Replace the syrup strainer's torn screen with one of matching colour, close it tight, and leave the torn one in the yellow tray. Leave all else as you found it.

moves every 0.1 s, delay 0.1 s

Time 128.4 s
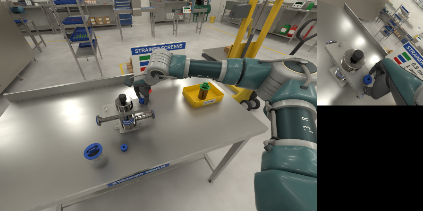C544 R483594363501600500439500579023t515520624i515573626m506544574r490540566l479539559e577544318

Rt500506500
Rt500505500i500494500
Rt500499500i501493500
Rt500501500i500497500
Rt501514496i502485495m500500499r500501498l500500499
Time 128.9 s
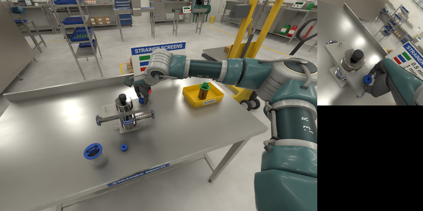C544 R483594363500600500439500579014t515525625i515566626m506544574r490540566l479539559e577544318

Rt503528490i505474489m500500497r500500497l500500497
R499499498500502500500t504537484i507465483
R499499497500513500500m500500497r500500497l501500497e496493501
R498499497500527500500t506534485m500500497r500500497l501501498
R499499498500542500500t508534485m500500497r500500497l501501498
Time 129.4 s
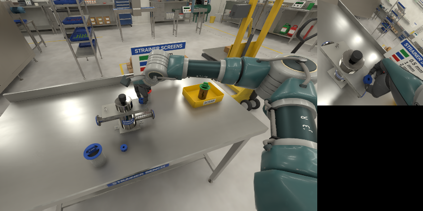C544 R483594363500600500449500586010t512528624i516564626m506544571r490540562l479539556e576543318

R499499498500551500500m500500497r500500497l500500498
R499499497500556500500
R498499497500557499500t507535485m500500497r500500497l500500498e450489512
R498499498500557499500
R498499497500556499500m500500497r499501498l500501498e446481503
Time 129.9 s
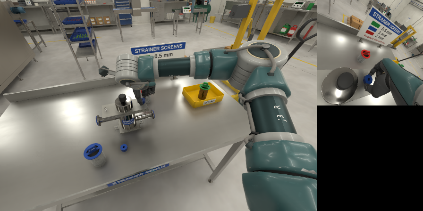C544 R483594362499600499539501592011t514528624i515564625m507544566r491540558l479540553e557538325

R498499497500550499500e450471496
R499499498500542499500e457469491
R499499498500525500500t510535485m500501498r500502499l500501499
R499498498500510500500
hold
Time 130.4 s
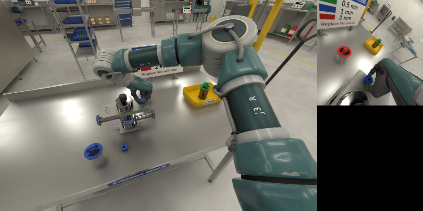C544 R483594362500600500589500546010t509529623i516564625m507544563r490542557l478541551e537527323

hold
Rt511527490i504474489
Rt504509498i501491497
Rt500499500i499500500
Rt499498500i499501500
Rt500498500i499501500
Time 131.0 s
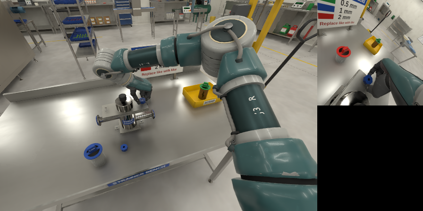C544 R483594362500600500589500546012t510528624i516566626m507545562r490542556l478541551e536527323

R500498498t501498500i500501500
R500491498t501495500i499504499m500499502r500499502l500499501
R499483497500499500500t503493500i499508499m500499506r500497503e500489496
R497476494500497500500t504495500i499506499m500499508r500499506l500498505e498478490
R494473488500494500500t504498501i500503500m500499507r500499504l500499504e498475488
